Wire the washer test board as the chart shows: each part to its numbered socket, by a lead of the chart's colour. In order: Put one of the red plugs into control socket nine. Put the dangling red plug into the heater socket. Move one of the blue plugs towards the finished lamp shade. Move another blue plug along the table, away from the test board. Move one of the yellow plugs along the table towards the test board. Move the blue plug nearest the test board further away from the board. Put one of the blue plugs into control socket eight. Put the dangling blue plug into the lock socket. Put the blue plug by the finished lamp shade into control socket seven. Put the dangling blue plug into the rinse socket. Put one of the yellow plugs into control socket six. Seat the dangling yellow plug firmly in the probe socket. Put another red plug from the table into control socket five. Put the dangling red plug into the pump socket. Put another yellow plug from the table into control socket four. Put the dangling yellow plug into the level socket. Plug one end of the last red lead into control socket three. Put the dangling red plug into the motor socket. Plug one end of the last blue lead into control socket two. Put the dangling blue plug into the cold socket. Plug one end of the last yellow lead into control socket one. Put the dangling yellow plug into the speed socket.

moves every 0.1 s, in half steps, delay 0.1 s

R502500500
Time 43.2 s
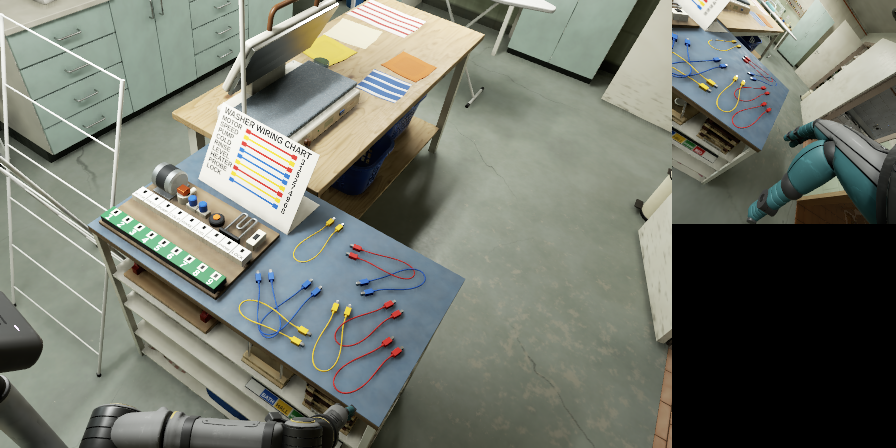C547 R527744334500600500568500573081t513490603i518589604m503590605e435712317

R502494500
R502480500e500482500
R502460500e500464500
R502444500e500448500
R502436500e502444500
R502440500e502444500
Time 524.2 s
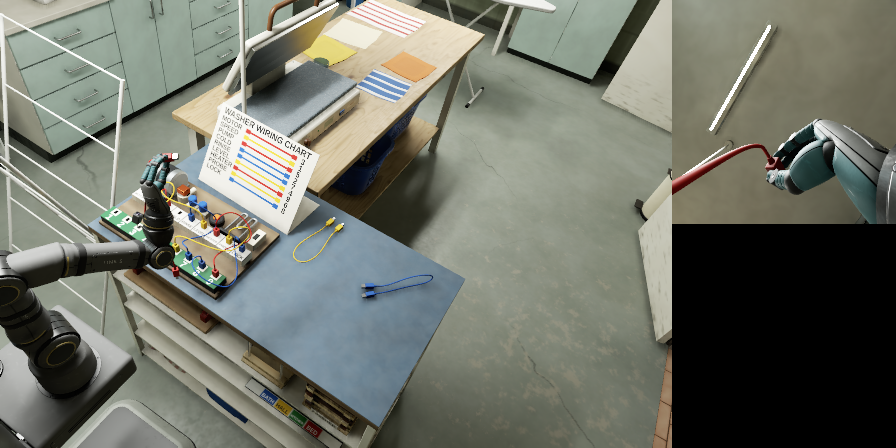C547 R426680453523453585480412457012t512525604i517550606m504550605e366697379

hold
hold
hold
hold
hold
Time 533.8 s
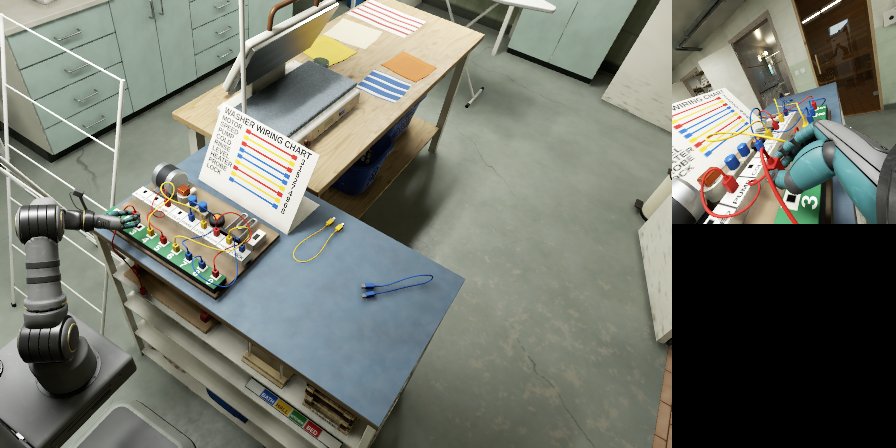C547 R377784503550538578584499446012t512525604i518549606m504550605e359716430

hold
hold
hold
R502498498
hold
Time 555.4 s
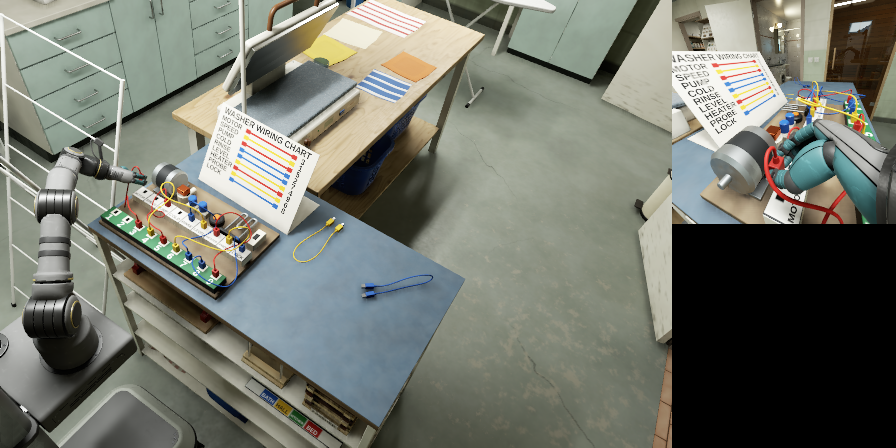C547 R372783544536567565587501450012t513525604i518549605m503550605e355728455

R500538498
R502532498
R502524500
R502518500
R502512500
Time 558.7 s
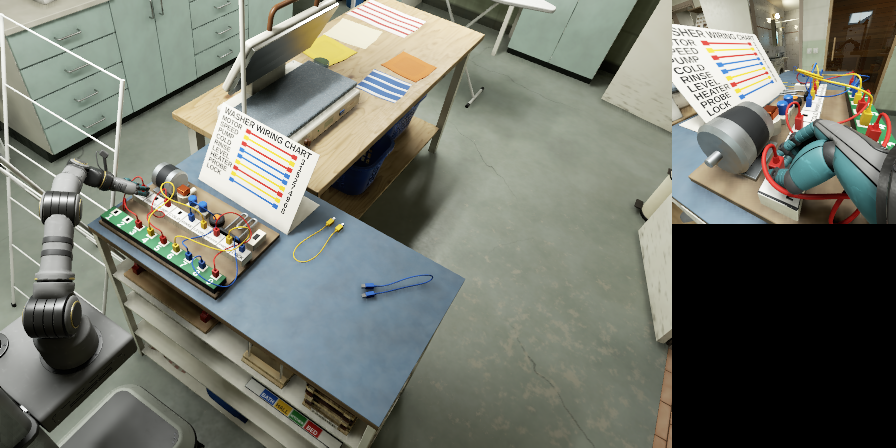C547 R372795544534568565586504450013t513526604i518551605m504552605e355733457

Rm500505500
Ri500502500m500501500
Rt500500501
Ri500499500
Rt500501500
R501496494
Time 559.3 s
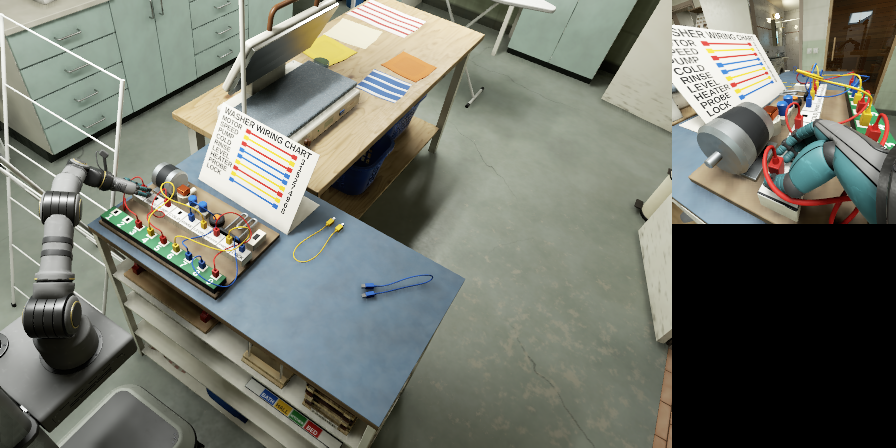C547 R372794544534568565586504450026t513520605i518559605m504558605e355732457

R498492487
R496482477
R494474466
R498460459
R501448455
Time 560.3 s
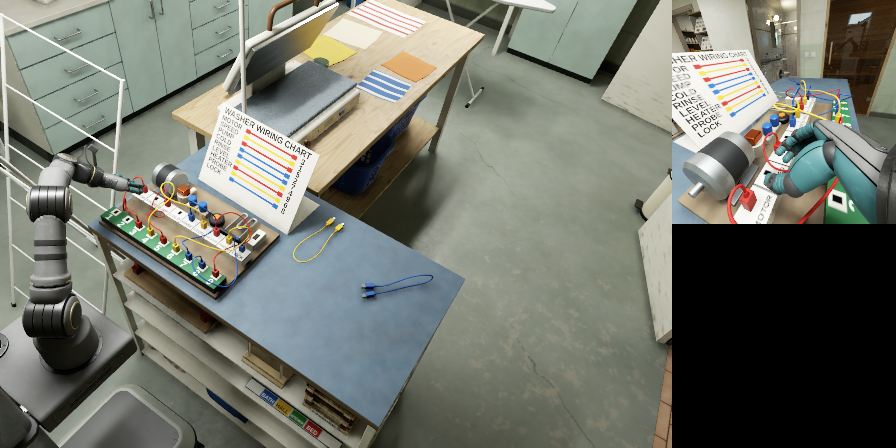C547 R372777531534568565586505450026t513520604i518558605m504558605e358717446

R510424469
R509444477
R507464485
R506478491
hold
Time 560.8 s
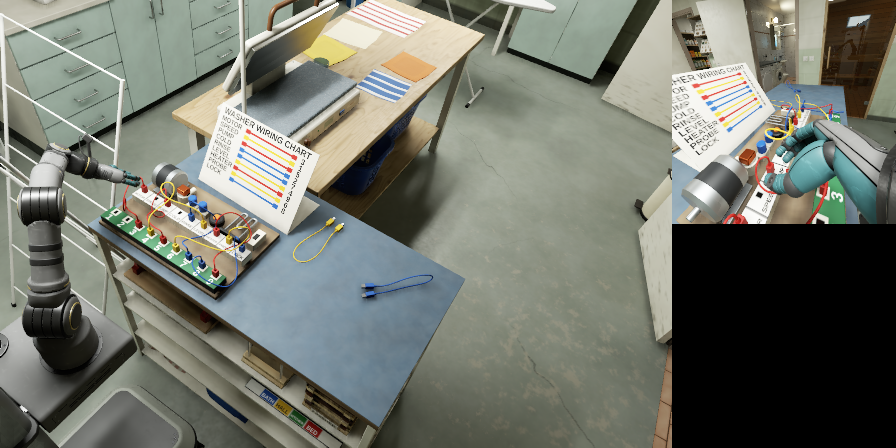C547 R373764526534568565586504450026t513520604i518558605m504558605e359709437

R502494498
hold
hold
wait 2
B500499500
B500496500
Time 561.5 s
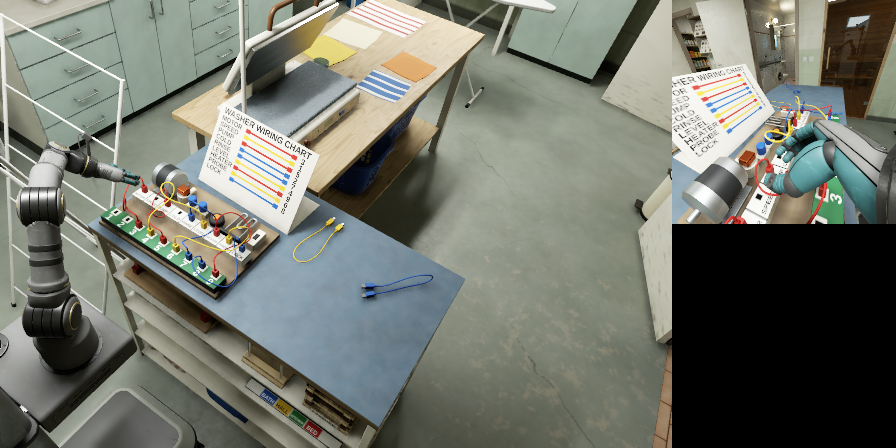C547 R373763525534568565586504450026t513520604i518558605m504558605e360709437

B500492500
B500486500
B501481500
B501477500
B501473500
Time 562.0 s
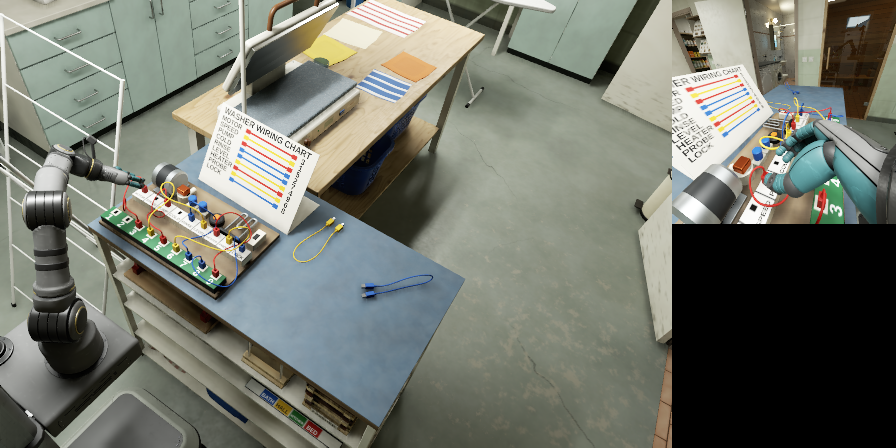C547 R378763522534568565586504450026t513520604i518558605m504558605e364709434

B500468500
B501463500
B501459500
B501455500
B501451500
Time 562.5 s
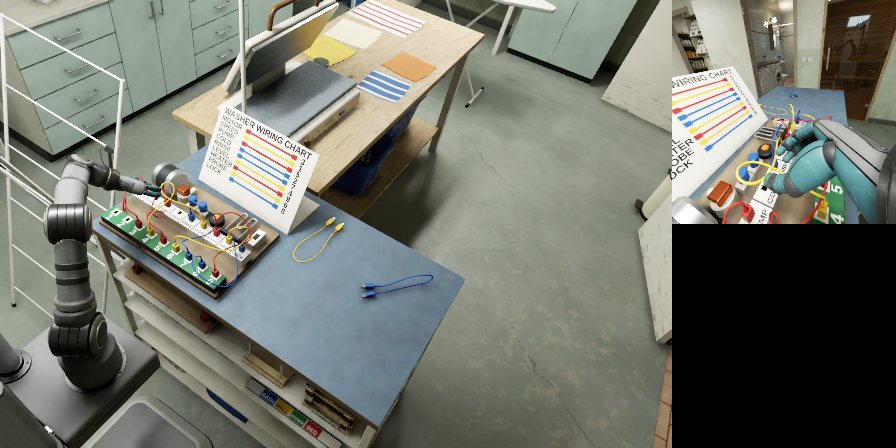C547 R394763513534568565586504450026t513520604i518558605m504558605e378709426

B501447500
B501443499
B501440499
B502437500
B502434500
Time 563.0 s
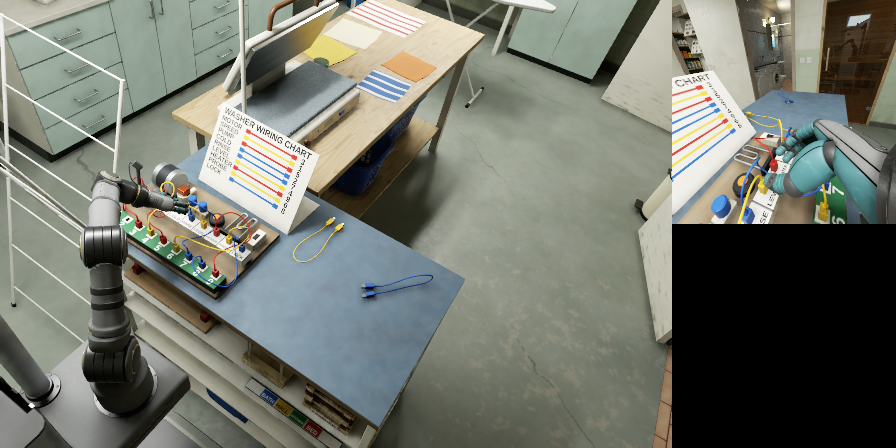C547 R418763499534568565586504450026t513520604i518558605m504558605e402709412

B502431500
B501428500
B502426500
B502424500
B502423500
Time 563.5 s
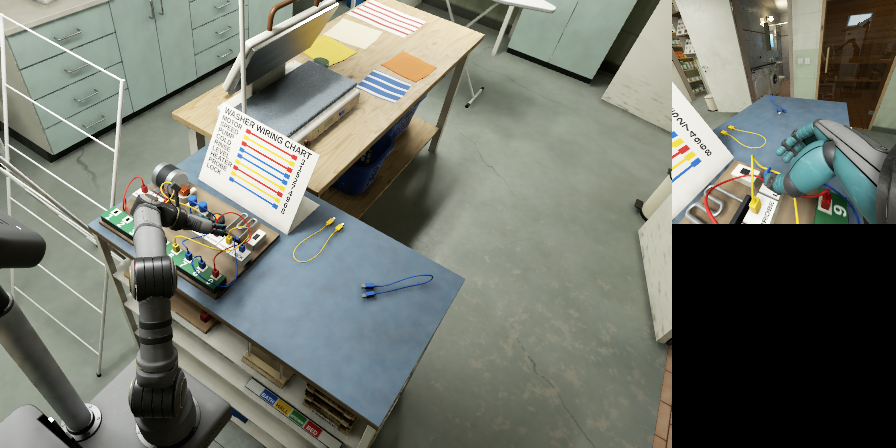C547 R449763481534568565586504450026t513520604i518558605m504558605e432709394

B501421500
B502420499
B502419499
B502419500
B502419500
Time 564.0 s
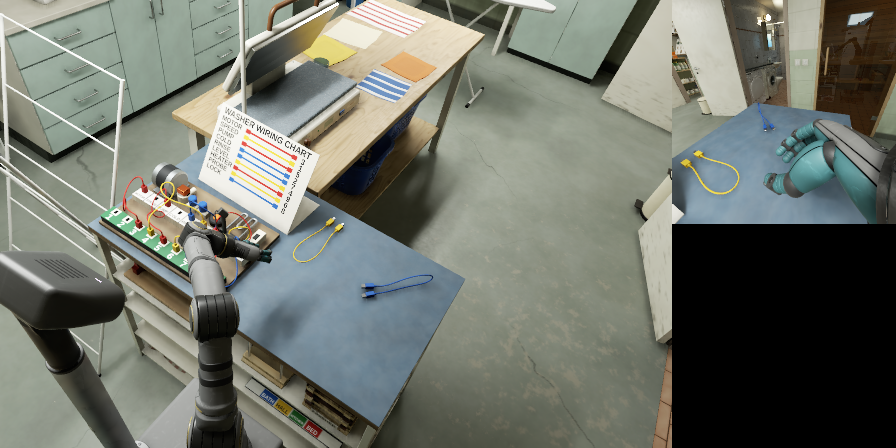C547 R484763460535568565586504449026t513520604i518558605m504558605e466709374

B502418500
B502418500
B502419500
B502421500
B502422500
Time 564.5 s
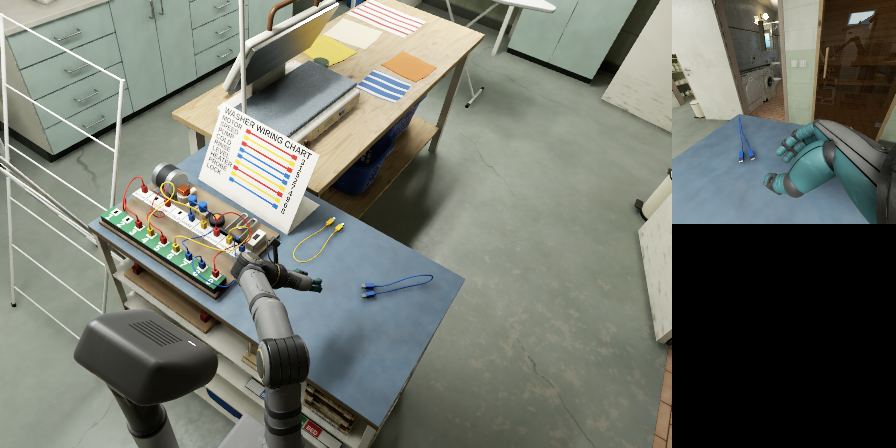C547 R519763439535568565586504449026t513520604i518558605m504558605e502709353

B501423500
B501424499
B502426499
B502429500
B502432500
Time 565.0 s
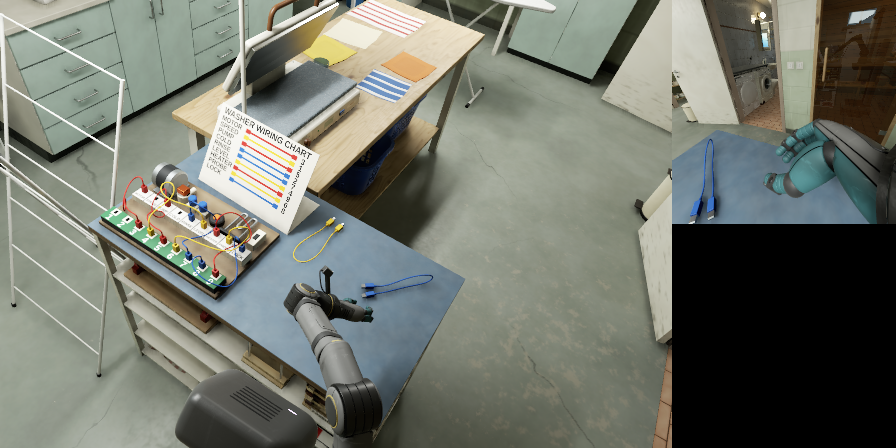C547 R552763420535568565586504449026t513520604i518558605m504558605e535709333

B501434500
B501437500
B501440500
B502444500
B502447500
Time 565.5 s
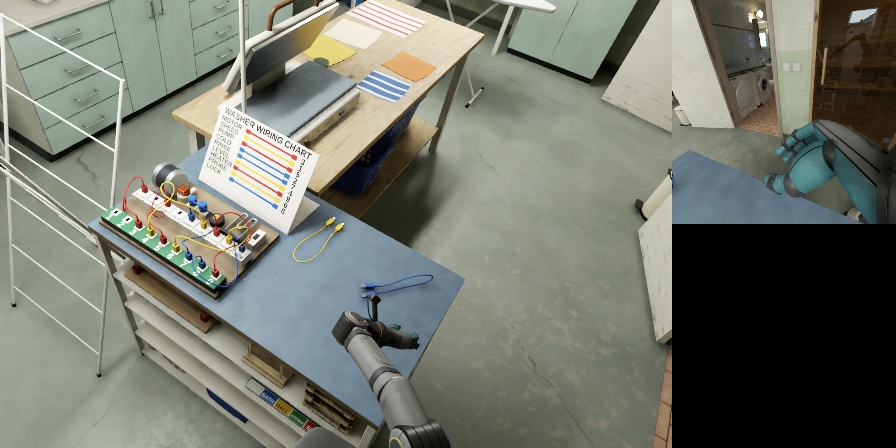C547 R579763403535568565586504449026t513520604i518558605m504558605e563709316

B501451500
B501455500
B501460500
B501464499
B500468499
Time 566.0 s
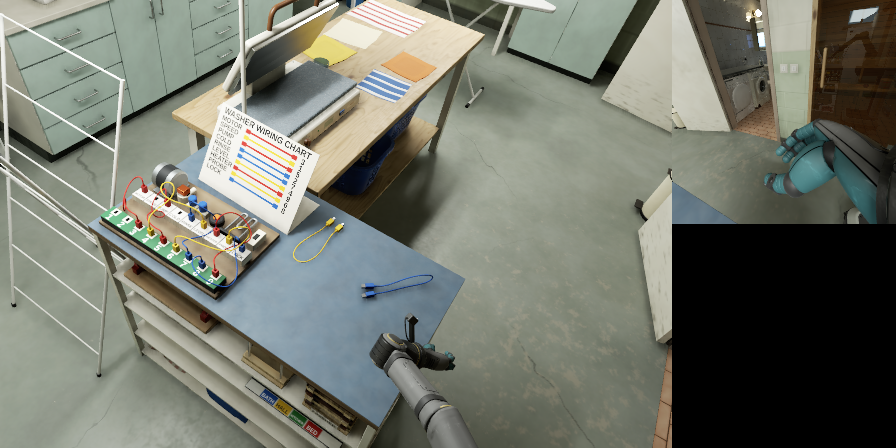C547 R599763391535568565586504449026t513520604i518558605m504558605e584709304

B500473500
B501477500
B501482500
B500487500
B500492500
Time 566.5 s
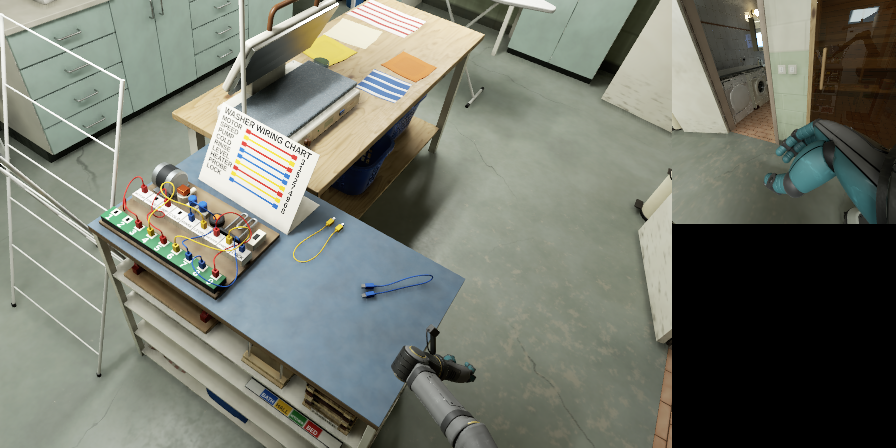C547 R610763385535568565586505449026t513520604i518558605m504558605e595709297

hold
B503499500
B509501500
B516501500
B523502500
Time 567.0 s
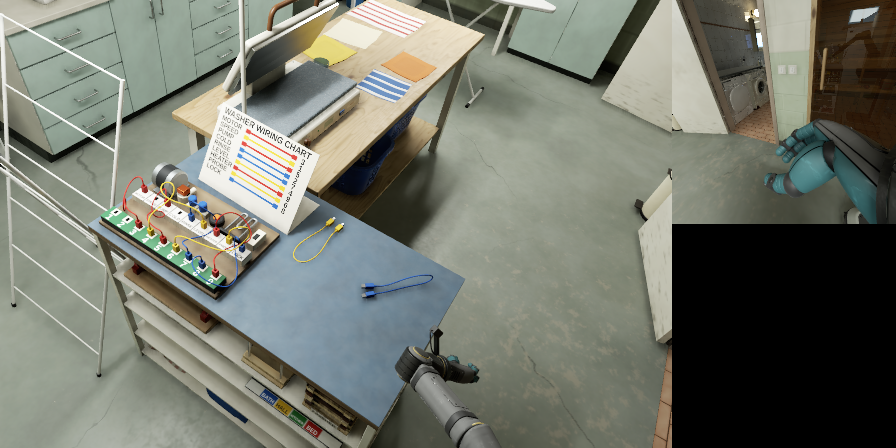C547 R612763386535568565586504449026t513520604i518558605m504558605e598709297

B529502500
B536503500
B542503500
B548503500
B553503499
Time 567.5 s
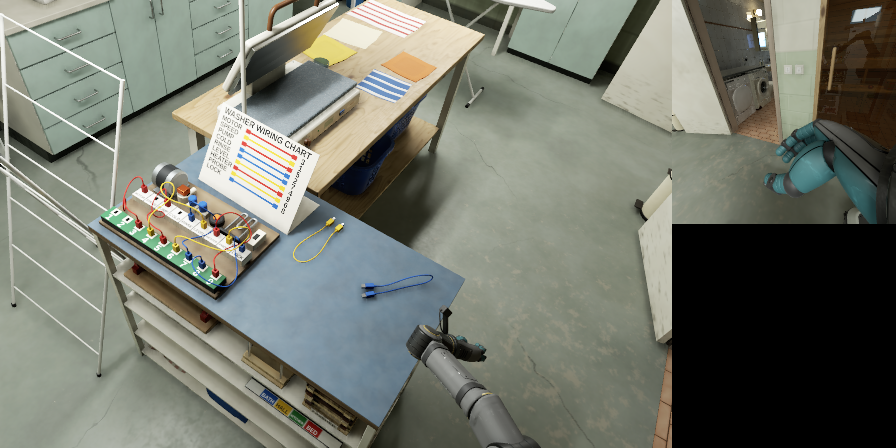C547 R620763401535568565586504449026t513520604i518558605m504558605e605709311

B559504499
B563505500
B567505500
B570505499
B573505499
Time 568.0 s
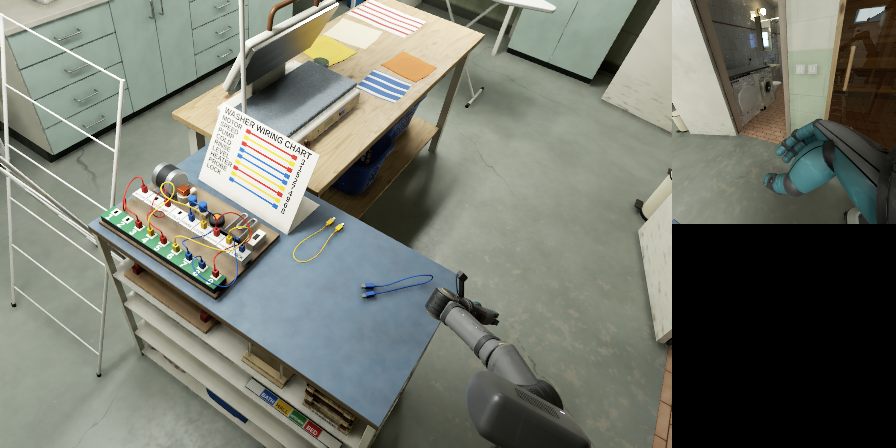C547 R635763429535568565586504449026t513520604i518558605m504558605e619709337

R504500501 B576505500
B578505500
B579505499
B579505499
B579505500
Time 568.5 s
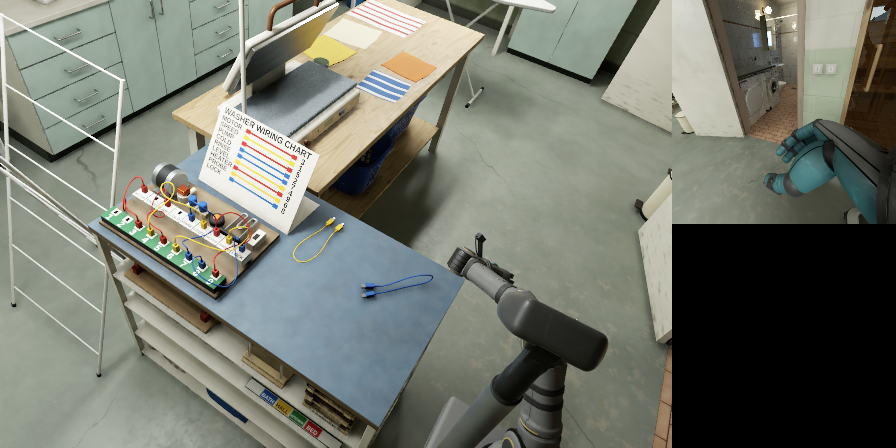C547 R654763463535568565586504449026t513520604i518558605m504558605e638709371

B578506500
B577506499
B575505499
B572504500
B569504500
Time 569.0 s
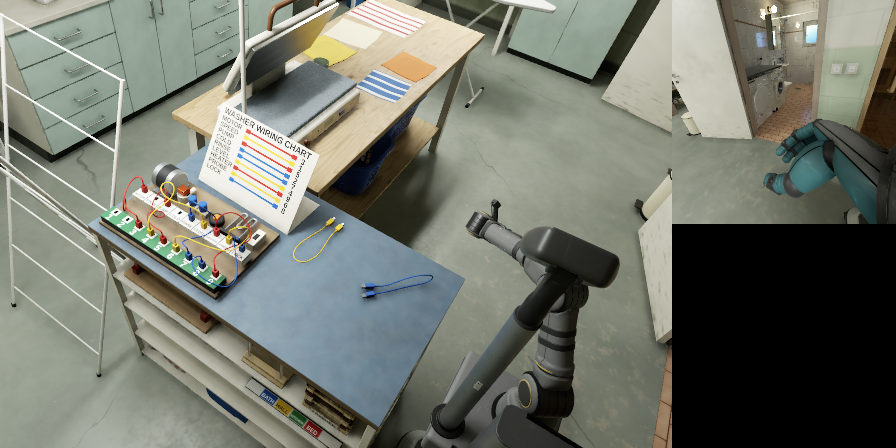C547 R673763497535568564586504449026t513520604i518558605m504558605e657709405

B566505499
B562505499
B557504500
B551503500
B546503500
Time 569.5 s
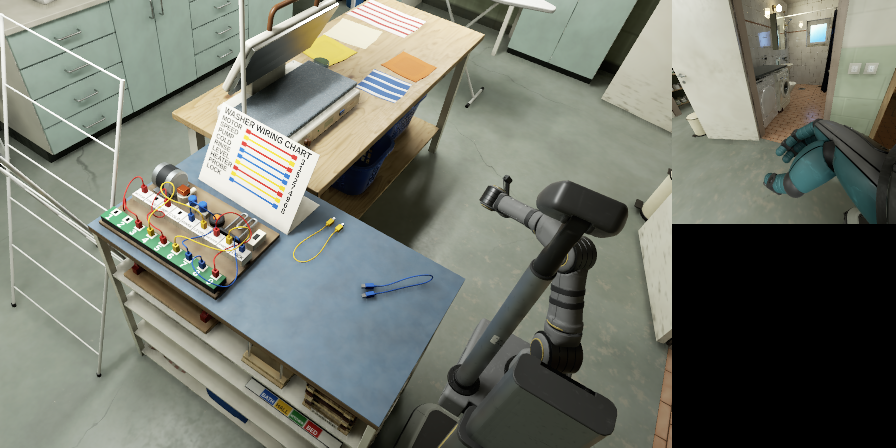C547 R688764525535568564586504449026t513520604i518558605m504558605e672709434

B540503500
B534502500
B528502499
B521502499
B514501500
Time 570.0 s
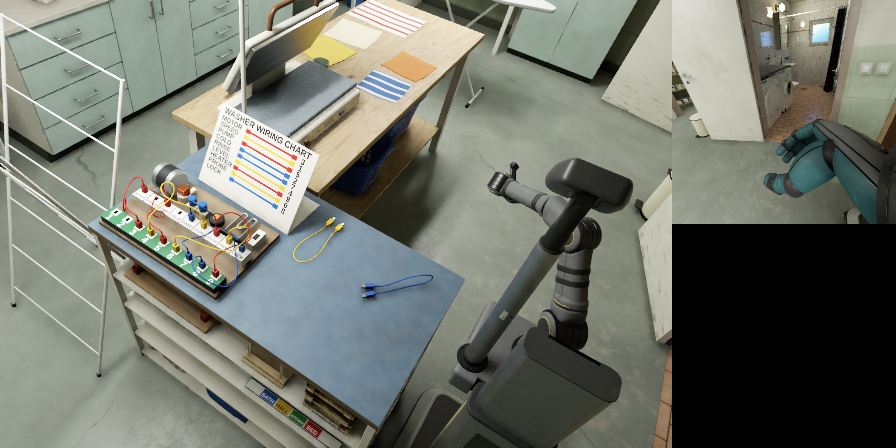C547 R697763541535568564586504449026t513520604i518558605m504558605e682709451

B507500500
hold
hold
hold
hold
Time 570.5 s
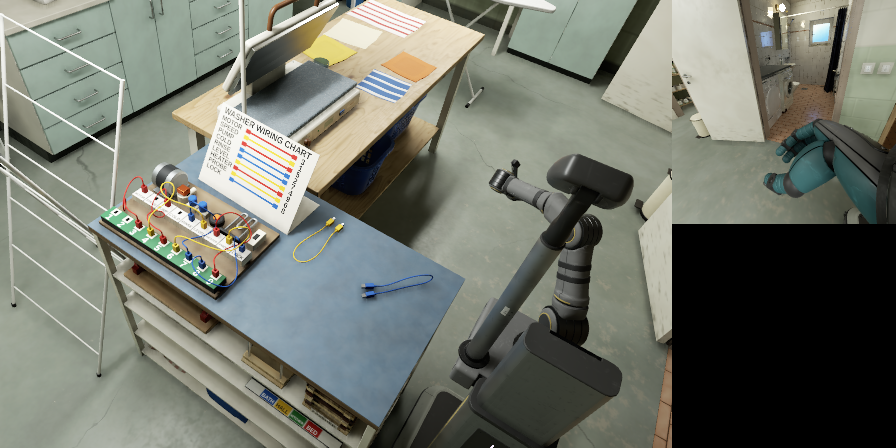C547 R698763543535568564586504449026t513520604i518558605m504558605e684709454

R486502499500490488500t500498500i500502500m500502500
R465506499501478476500
R443508501502464460500
R431510501503456452500
R422512501504450446500
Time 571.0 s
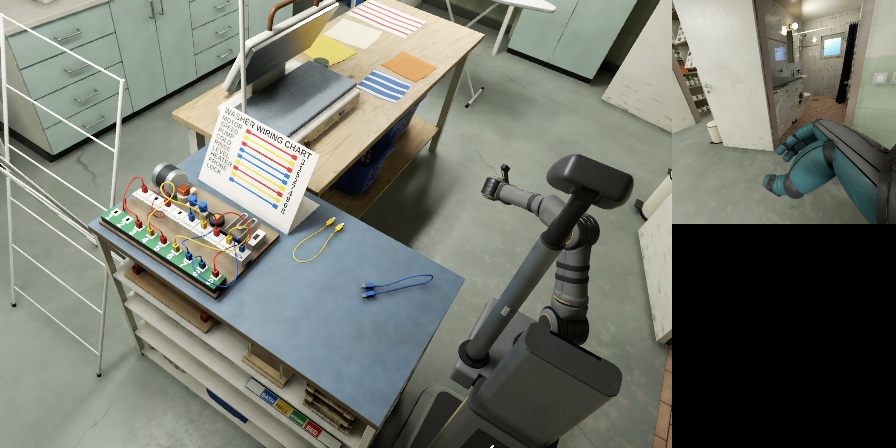C547 R693764543536563569591492459029t513518604i518560605m504560605e682709454

R419514498506446446500
R415514498506442446500
R415514496508440447500
R415514496510440449500
R416514494510438449500
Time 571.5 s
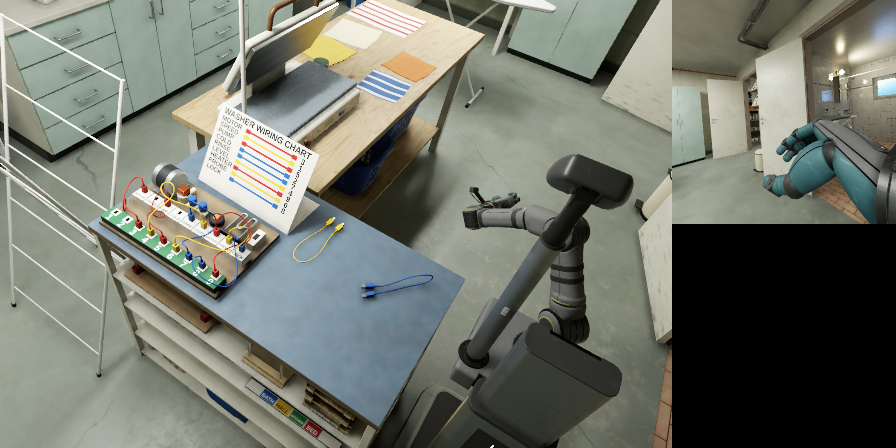C547 R675766543527547584590457494029t513518604i518560605m504560605e675709453

R414514491512438451500
R414516489511436453500
R413516485513434456500
R413516485514434458500
R414516481514432458500
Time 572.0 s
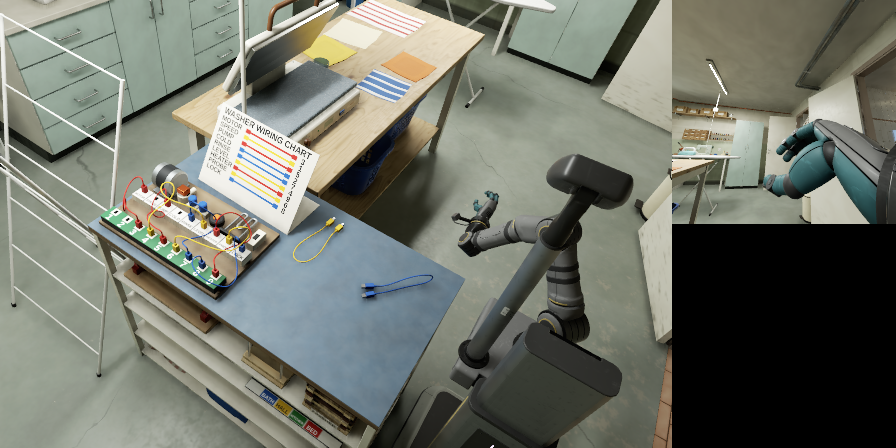C547 R657769542502535594566429525029t513518604i518560605m504560605e671711454

R412516479516432460500
R413518475516430462500
R412518471517430465500
R414518469517430465500
R415518465519430465500
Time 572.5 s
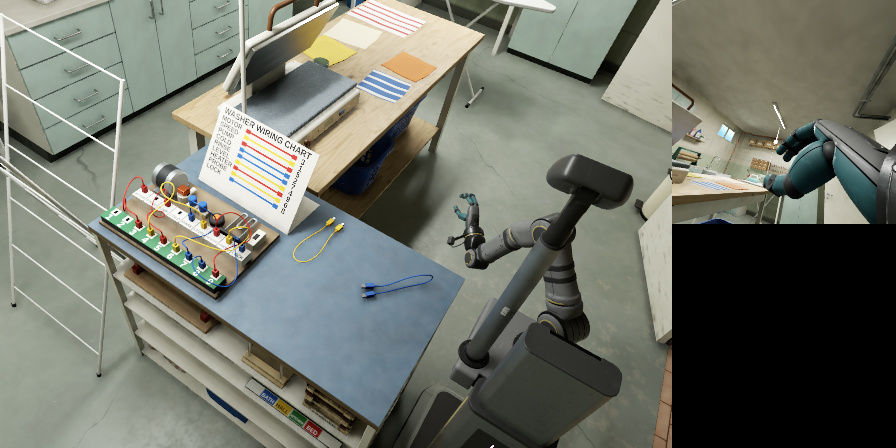C547 R637773537466529589528412539029t513518604i518560605m504560605e669713456

R417516463519428467500
R418516460521428467500
R423516458520428469500
R425516457523428468500
R428516453525428468500
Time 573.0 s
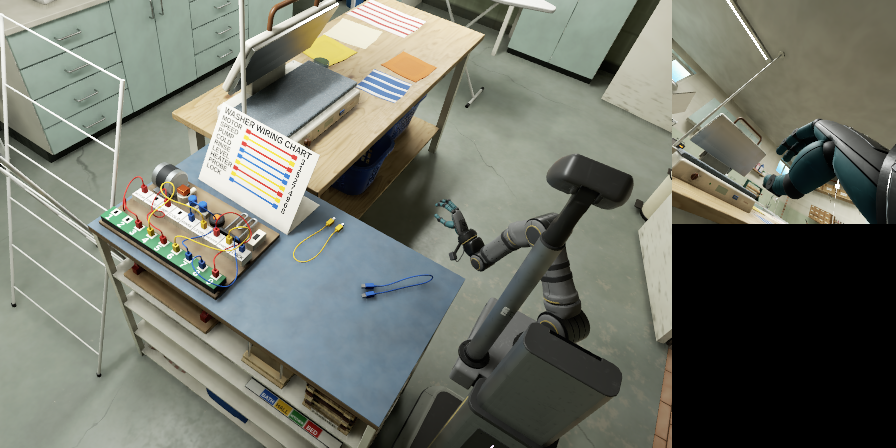C547 R619776529434531568488406531029t513518604i518560605m504560605e667716459

R430516452527430469500
R434514450526430470500e476520508
R436514451528430471500
R439512449529430469500
R441516448530432469500
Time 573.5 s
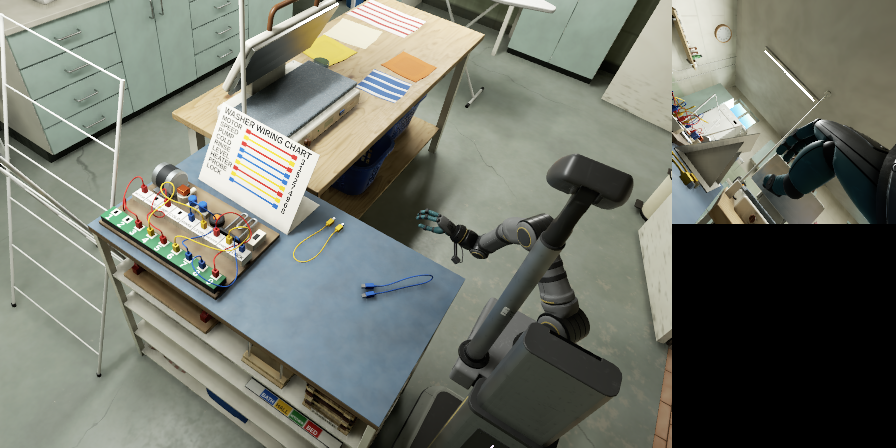C547 R603780518415538536460408501029t513518604i518560605m504560605e663720461

R443514446531432467500
R444516444532434470500
R446514443535434468500
R448514443534434470500
R448514441535436468500
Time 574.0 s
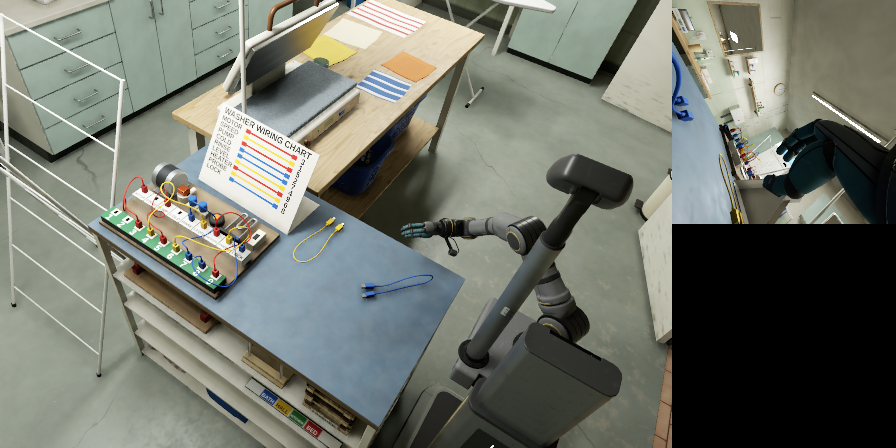C547 R591784506415552506450423459029t513518604i518560605m504560605e658724461

R448514441537436468500
R451514439539438469500e453524481
R451514439539438469500
R451514437539438469500
R451514437541438469500
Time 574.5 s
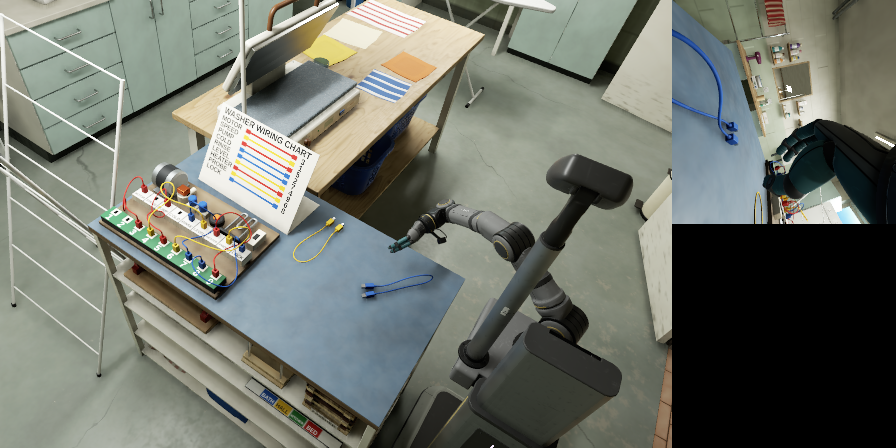C547 R581788493431571487462449423029t513518604i518560605m504560605e650729459

R453516436543440470500
R454514434545442470500
R456514434545446470500
R457512437544450472500
R465510448539458477500
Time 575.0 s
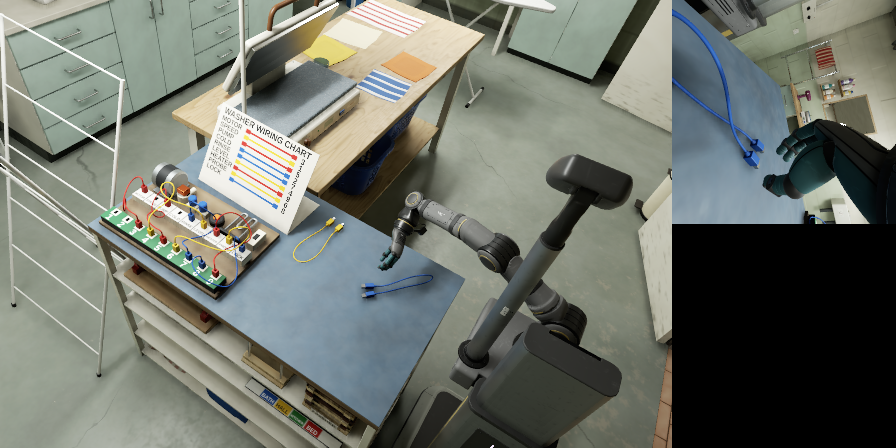C547 R572792480454588487492481402029t513518604i518560605m504560605e640735453

R474508458530468483500
R483506472520478490500
R491504482513486494500
hold
R501500496
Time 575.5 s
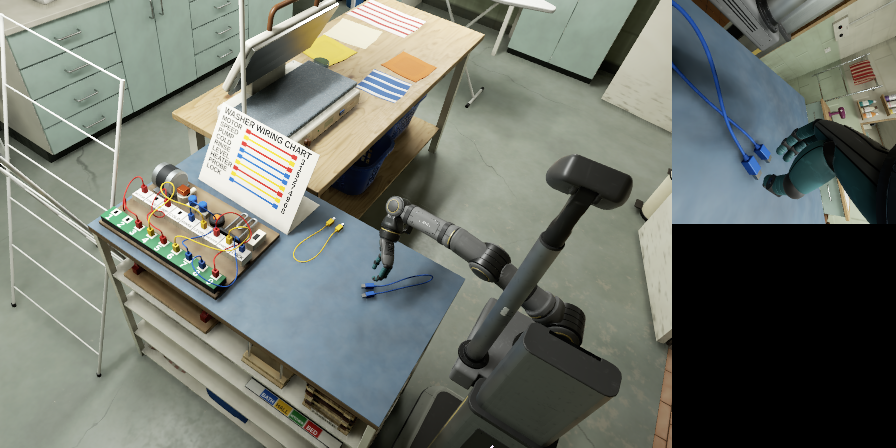C547 R567794473465594496510499401029t513518604i518560605m504560605e634739448

R502498498500500498500
hold
hold
hold
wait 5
R500512502t500495500i500505500m500505500
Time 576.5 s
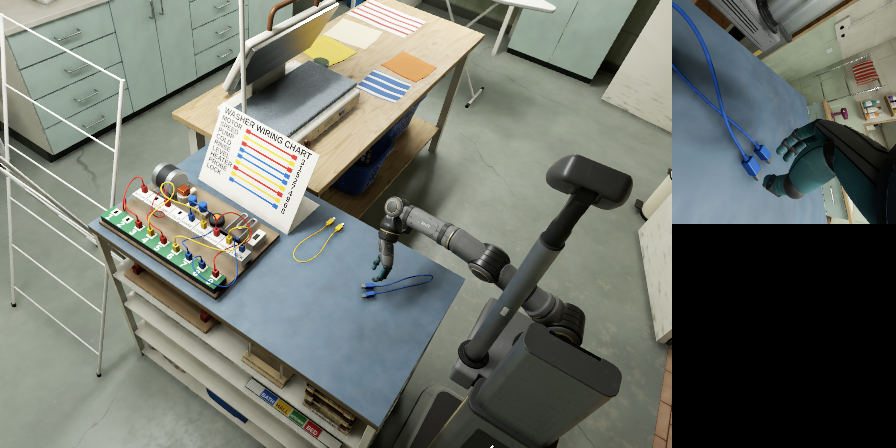C547 R567794473466594496511500401029t513518604i518560605m504560605e634739447

R497526504
R495540505
R495546505
R495544503
R500538502
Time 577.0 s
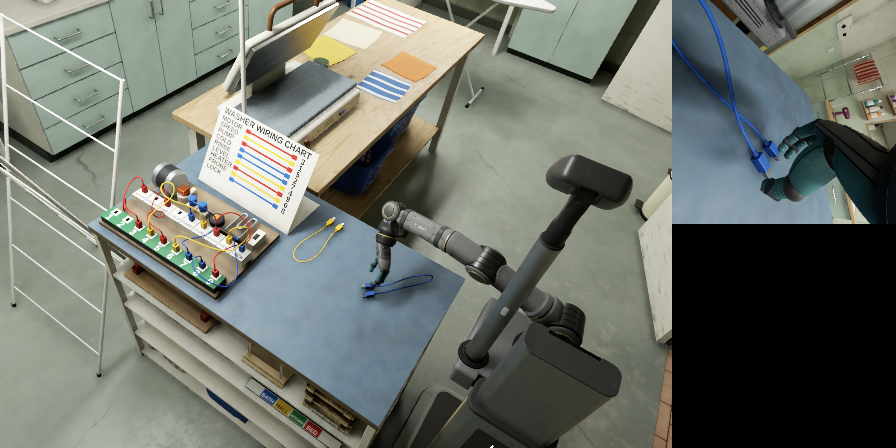C547 R566800474466594496511500401039t513514604i518565605m503565605e633743448

R502530502
R503524505
R502514509
R501504515
R500496518
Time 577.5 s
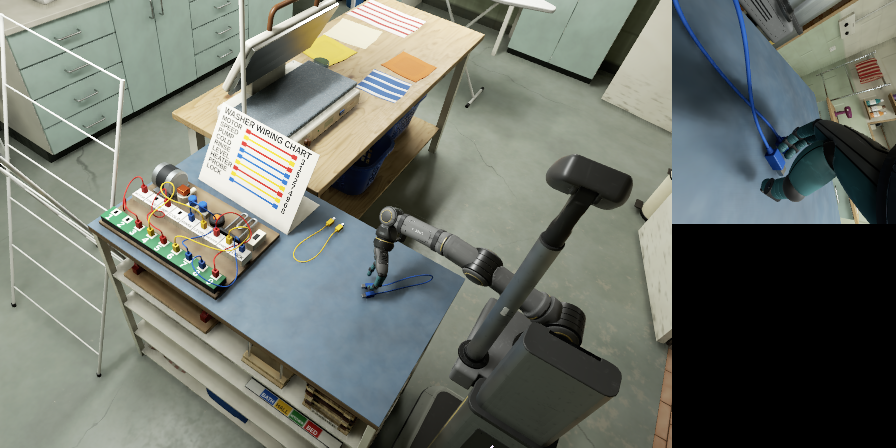C547 R566806475466594496511500401039t513514604i518565605m503565605e632747450

R500490520
R500490520
R500486518
R504482511
R507476504
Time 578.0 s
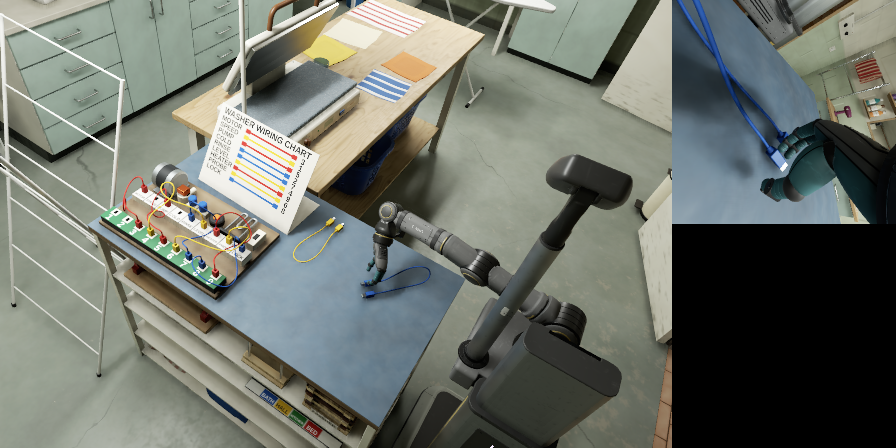C547 R565804479466594496511500401039t513514604i518565605m503565605e634754454

R512468490
R514464482
R514464478
R514468480
R511478486
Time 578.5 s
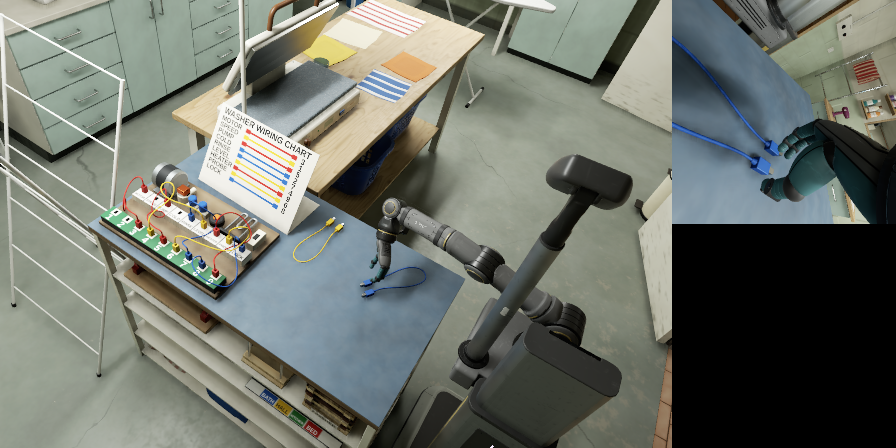C547 R567798476466594496511500401039t513514604i518565605m503565605e634746451

hold
hold
hold
hold
R504496489496488507500t500504500i500495500m500496500
R507494477495474513500
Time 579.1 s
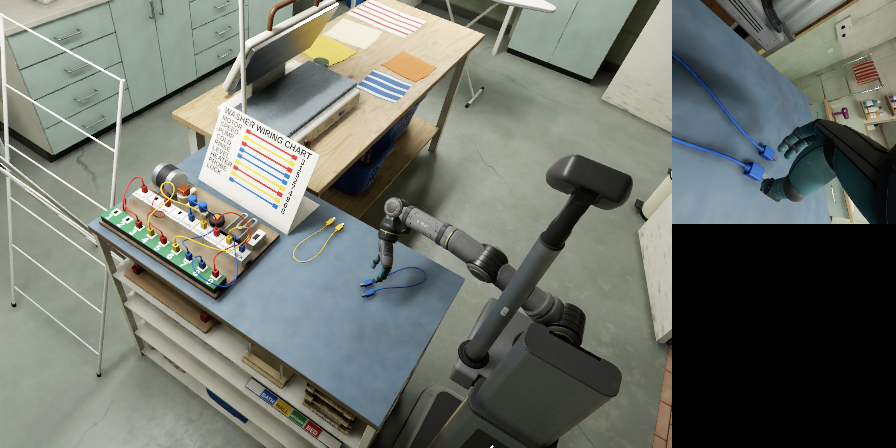C547 R568796475466594496511500401039t513514604i518565605m503565605e634742449

R507492465492460519500t500501500i500500501m500500501
R508490461494454521500t500509499i500496500m500498500
R509490465495456517500t500501500i500499500m500498500
R509488473497462514500t500505499i500494499m500497499
R507490483498472510500t500498500i500501500m500499500
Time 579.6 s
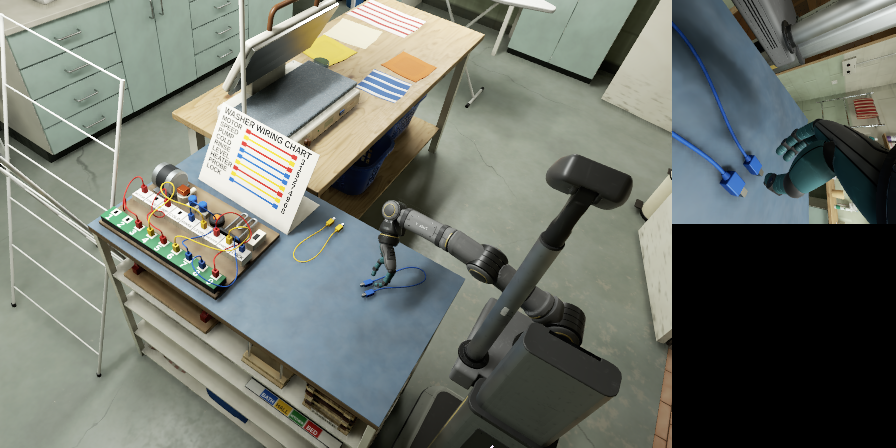C547 R568795468458589482537499407028t513520604i518560605m504561605e633741448

R506492489499482506500i500501500
Rt500497501
hold
hold
hold
R499516494500498500500
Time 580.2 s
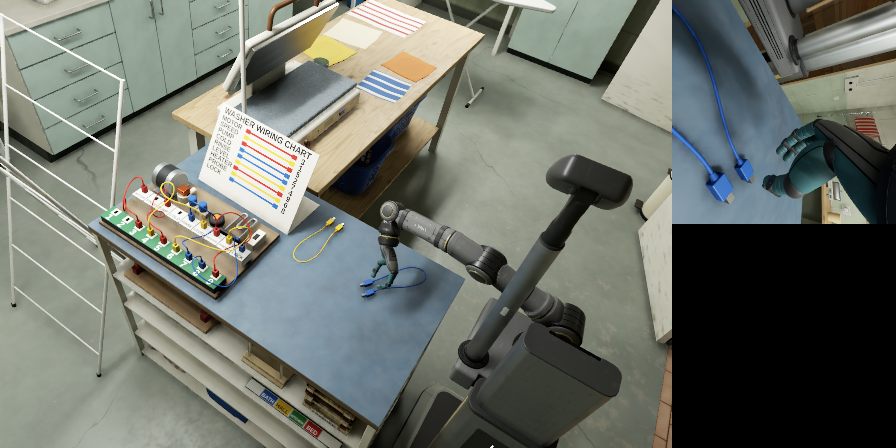C547 R569794466457588477546500411030t513518605i518560605m504561605e633742448

R496534487500496500500
R495552485
R497558485500496500500
R498552491
R499542496
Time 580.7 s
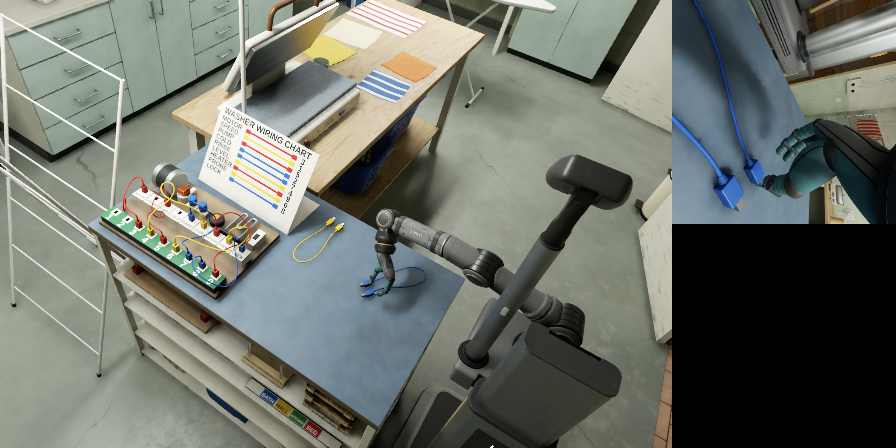C547 R567802464458588476548500412030t513518605i518560605m504561605e632745447

R499526504
R498516508
hold
R501504506
R504502501
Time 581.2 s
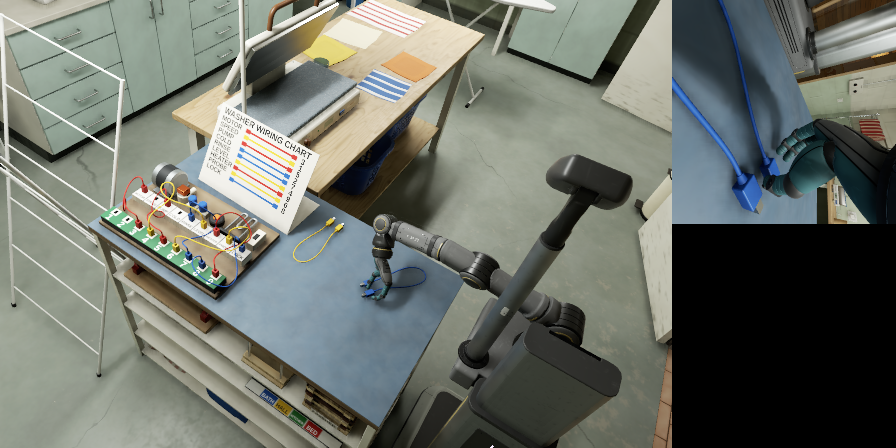C547 R567807464458588476549500413030t513518605i518560605m504561605e631750448

R507502495
R507504493
R505506493
R505506497
hold
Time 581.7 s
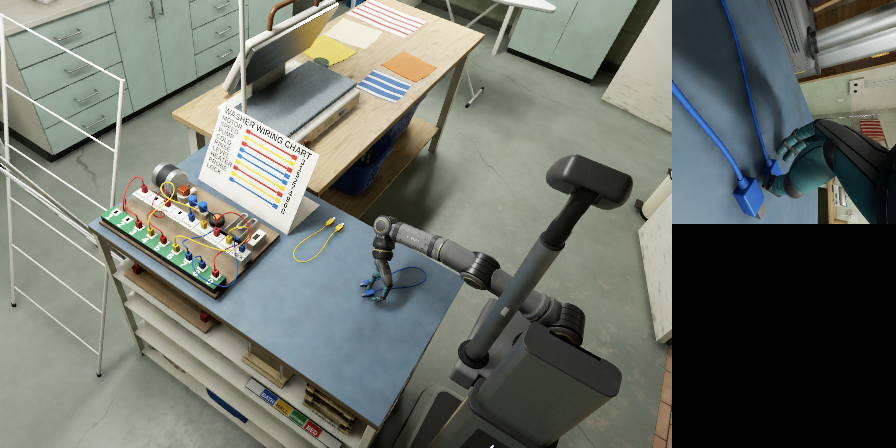C547 R567808463458588476549500413030t513518605i518560605m504561605e631749448

hold
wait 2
Rt500506500i500496500m500495500
hold
Rt500506500i500495500m500495500
R502500500t500505500i501495500m500495500
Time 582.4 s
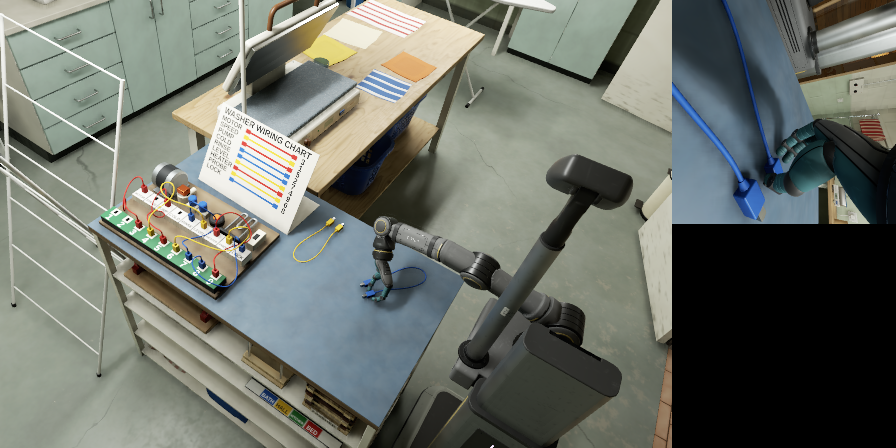C547 R567808463458588476549500413024t513521605i517558605m504557605e631749447

Rt500505500i501495500m500495500
Rt500505500i500494500m500495500
Rt500501500i500494500m500499500
Ri500493500
Rt500507498i500496498m500497499
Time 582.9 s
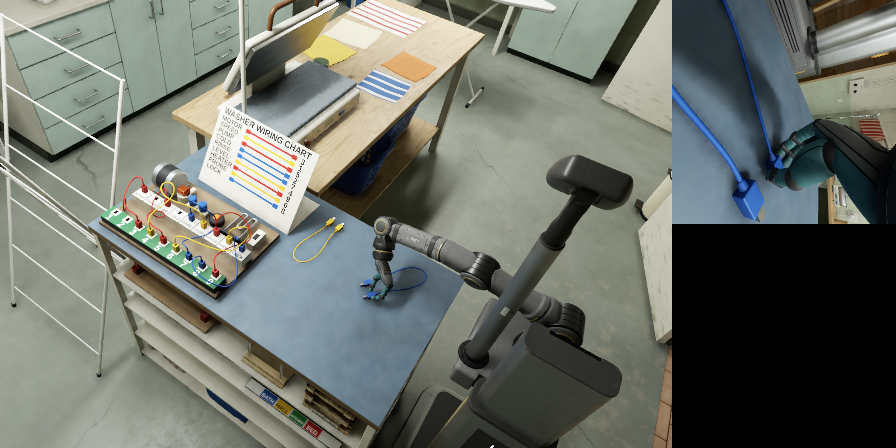C547 R567808463458588476549499413015t513526605i517554606m503552606e631749447

Rt501514496i500493497m500495498
Rt502520493i500489495m500493497
Rt502520493i500488496
hold
hold
